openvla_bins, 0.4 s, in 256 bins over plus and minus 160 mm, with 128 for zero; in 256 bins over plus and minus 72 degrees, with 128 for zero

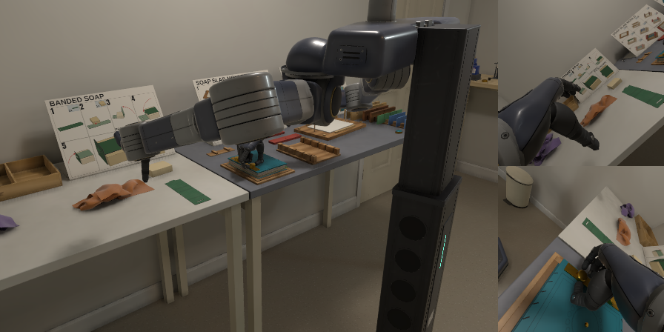R 10 7 1441, -1 94 35, -74 22 -64, 15, tips 17 26 106, 17 68 108, 6 43 74, -10 40 66, -22 40 58. L -269 -19 1018, -18 59 79, 31 80 -52, 96, tips 15 12 123, 21 -106 124, 4 -106 125, -13 -107 122, -28 -104 102. Base. Camera 583, -2 -93 -38

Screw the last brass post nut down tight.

128 128 127 127 57 99 40 128 128 128 128 128 128 128 128 128 128 128 128 128 127 128 128 128 128 128 128 128 255 128 128 128 128 128 128 128 128 128 128 128 128 128 128 128 128 128 128
